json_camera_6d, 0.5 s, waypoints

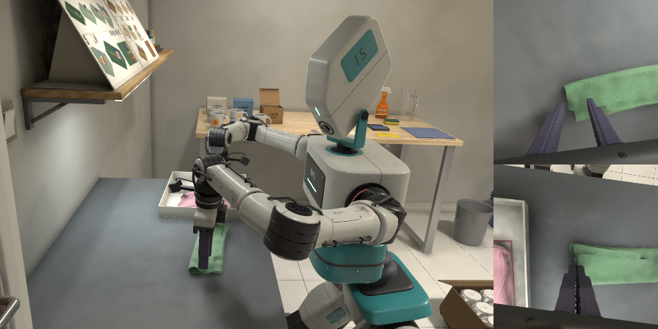R -104 175 1295, -8 100 4, -5 3 -100, 3. L -107 239 1079, -9 89 44, 8 -44 90, 42. Base. Camera 632, 5 -94 -33
{"right": {"position": [-0.104, 0.175, 1.295], "rotation": [0.996, 0.079, -0.052, -0.055, 0.034, -0.998], "gripper": 0.003}, "left": {"position": [-0.107, 0.239, 1.079], "rotation": [-0.992, -0.120, 0.032, 0.082, -0.437, 0.896], "gripper": 0.042}, "base": [0.000, 0.000, 0.000]}

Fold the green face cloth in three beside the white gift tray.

{"right": {"position": [-0.104, 0.175, 1.295], "rotation": [0.996, 0.079, -0.052, -0.055, 0.033, -0.998], "gripper": 0.004}, "left": {"position": [-0.110, 0.260, 1.094], "rotation": [-0.997, -0.079, 0.017, 0.048, -0.405, 0.913], "gripper": 0.049}, "base": [0.000, 0.000, 0.000]}
